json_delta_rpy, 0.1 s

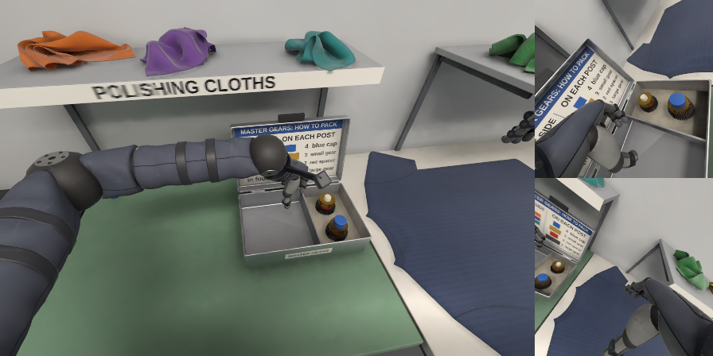R 428 -435 338, 0 0 -100, 100 0 0, 96, tips 15 -12 123, 21 106 124, 4 106 125, -13 107 122, -28 104 102. L 543 -67 123, 0 -1 -100, -85 52 -1, 50, tips 15 -14 124, 24 -80 125, 6 -80 125, -10 -40 66, -22 -39 59. Head 0 43. Camera 133 0 568, 73 0 -68, 0 -100 0

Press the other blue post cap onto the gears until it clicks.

{"left": {"position": {"x": -6.7, "y": 19.1, "z": 0.3}, "rotation": {"roll": -0.2, "pitch": -0.2, "yaw": 1.1}, "grip": 0.53}}
